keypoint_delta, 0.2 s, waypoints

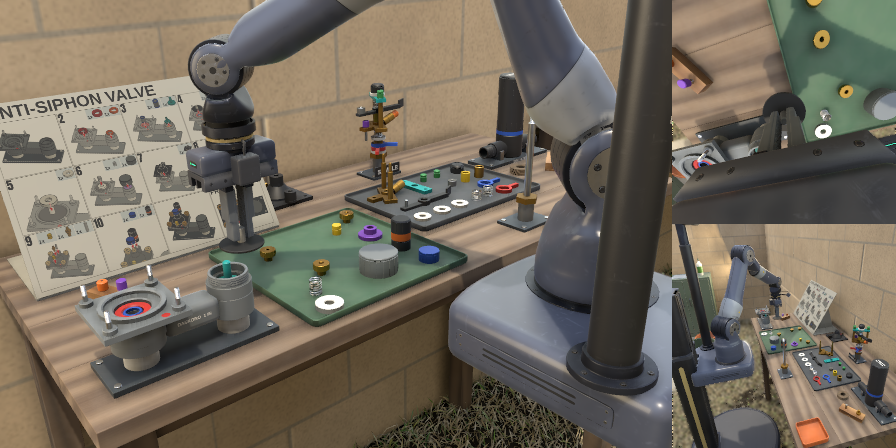R -147 338 832, 0 100 1, 79 -1 62, 11. Base. Camera 443, -2 37 93, 100 4 0

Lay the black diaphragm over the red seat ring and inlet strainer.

R474483457503500502496500497 B500500500
